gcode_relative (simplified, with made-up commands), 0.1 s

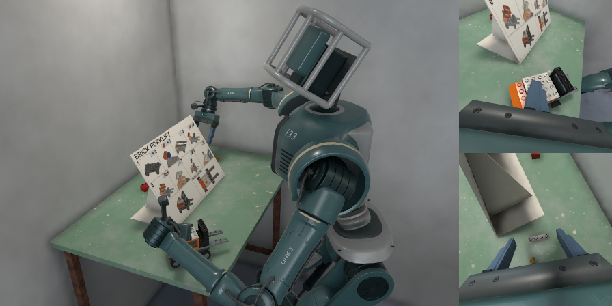R 449 -592 130, 25 38 -89, 84 -55 0, 82. L 441 46 102, -7 -82 -57, -100 9 0, 0. Base. Camera 225 983 802, 6 -90 -43, -100 -5 -3

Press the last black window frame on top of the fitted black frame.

T1 G91 G1 X0.0 Y-0.1 Z-13.6
